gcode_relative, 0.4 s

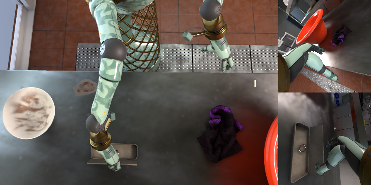R 450 -536 79, -4 -41 -91, 100 -9 0, 41, tips 13 2 98, 13 76 100, 5 36 62. L 464 -42 176, 0 0 -100, -100 0 0, 81, tips 13 10 103, 18 -89 104, 3 -89 105. Camera 488 -414 934, -15 14 -98, 70 72 0

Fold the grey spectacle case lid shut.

T1 G91 G1 X-17.0 Y16.9 Z-7.6 A0.2 B0.1 C-0.6 S41.4
T2 G91 G1 X-0.7 Y0.1 Z0.4
